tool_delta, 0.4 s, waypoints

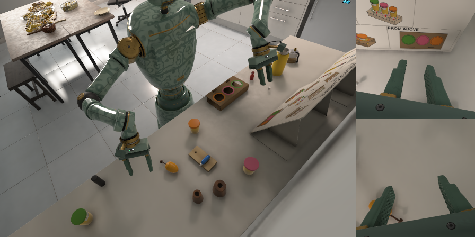R -235 637 266, 8 87 -49, -99 0 -15, 68. L 314 564 613, 23 87 -45, -89 0 -46, 29. Base. Camera 762, -11 78 61, 99 14 0

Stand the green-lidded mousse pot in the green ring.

R518521510497500502500 L500500499 B500501500
